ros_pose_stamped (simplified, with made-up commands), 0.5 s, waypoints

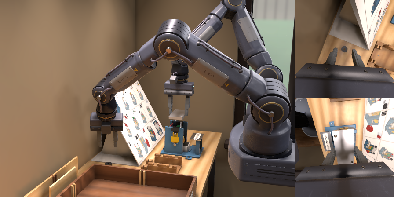R 392 -131 165, 0 -1 -100, 100 1 0, 53. L 598 118 94, 11 -36 -93, -96 -29 0, 43. Base. Camera 105 1397 552, 26 -94 -21, -96 -27 2
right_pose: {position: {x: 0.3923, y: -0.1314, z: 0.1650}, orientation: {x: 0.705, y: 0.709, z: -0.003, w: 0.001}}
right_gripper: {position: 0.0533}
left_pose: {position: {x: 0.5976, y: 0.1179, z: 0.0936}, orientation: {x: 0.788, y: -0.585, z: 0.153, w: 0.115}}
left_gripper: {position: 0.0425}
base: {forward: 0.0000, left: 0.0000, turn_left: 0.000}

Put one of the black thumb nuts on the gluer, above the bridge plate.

right_pose: {position: {x: 0.3922, y: -0.1316, z: 0.1654}, orientation: {x: 0.705, y: 0.709, z: -0.004, w: 0.001}}
right_gripper: {position: 0.0436}
left_pose: {position: {x: 0.5981, y: 0.1180, z: 0.0373}, orientation: {x: 0.789, y: -0.584, z: 0.154, w: 0.114}}
base: {forward: 0.0003, left: 0.0000, turn_left: -0.001}
